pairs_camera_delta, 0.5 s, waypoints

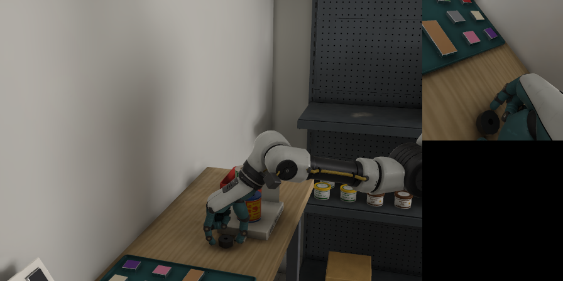R 32 216 1161, 2 95 31, -100 4 -6, 28, tips 15 17 124, 15 76 125, 6 43 74, -10 40 66, -21 39 60. Base. Camera 589, -2 -95 -31

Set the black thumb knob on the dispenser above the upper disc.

position x=+1 y=+2 z=+1 rotation rx=+0.0 ry=+0.0 rz=+0.1 grip=-15 thumb thumb_x=+0 thumb_y=+11 thumb_z=+0 index index_x=+0 index_y=-10 index_z=+0 middle middle_x=+0 middle_y=+0 middle_z=+0 ring ring_x=+0 ring_y=+0 ring_z=-1 little little_x=+0 little_y=+0 little_z=+0 | base forward=+0 left=+0 turn_left=+0.0
